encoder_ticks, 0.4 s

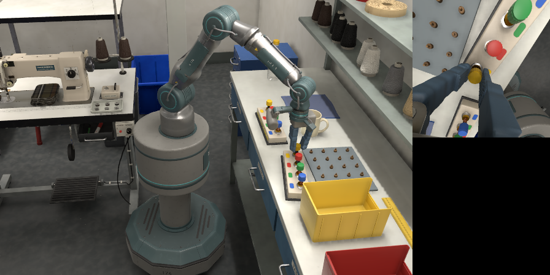R joints 24 26 99 0 56 -132, 527 -220 79, -1 0 -100, -95 -32 1, 23. Torso joints 14. Camera 357 -1580 1025, -10 82 -56, 99 12 0
2318,2339,3174,2043,2680,543,23,14

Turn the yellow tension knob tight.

2307,2333,3183,2044,2674,1180,14,14
